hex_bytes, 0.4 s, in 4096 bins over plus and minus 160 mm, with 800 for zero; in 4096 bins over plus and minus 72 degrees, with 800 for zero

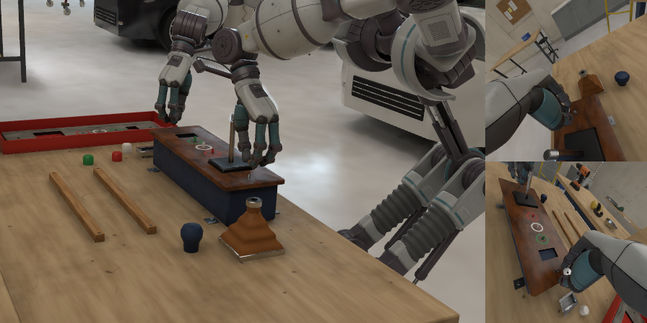R -156 469 1800, -1 100 0, -37 0 -93, 16, tips 21 38 153, 30 73 155, 5 75 154. L 49 459 1442, -2 100 -2, -62 0 78, 16, tips 21 -39 153, 31 -74 155, 6 -75 154. Base. Camera 606, 2 31 95, 100 -6 0

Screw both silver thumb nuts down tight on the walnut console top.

7FE7F8806800800800FD98008008008008008008008008007E98168487F97FD7D3FE4800800800800800800800800800800800800
